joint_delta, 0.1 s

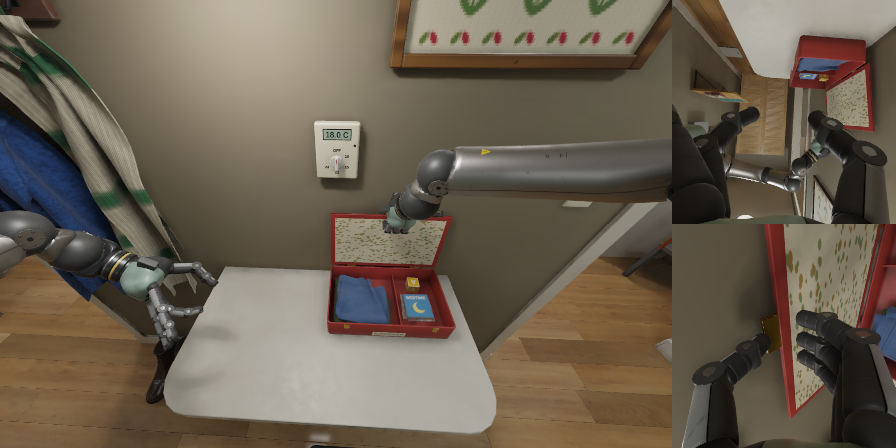R joints 115 32 -115 107 -59 -27 -18, 680 -140 313, 71 0 -70, -70 0 -71, 25, tips 0 -22 145, 23 20 146, 0 20 146, -23 20 146. L joints 115 90 -118 109 -62 50 -60, 411 319 278, 1 -82 -57, 100 0 1, 49, tips 0 34 145, 23 -103 129, 0 -32 147, -23 -102 129. Torso joints 786. Base. Camera 139 6 723, 77 4 -64, 5 -100 0

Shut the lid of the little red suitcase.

R502503502507491509505498t500502500i500500500m500500500r500500500 L500500500500500500500501t500500500i500500500m500500500r500500500 B500500500
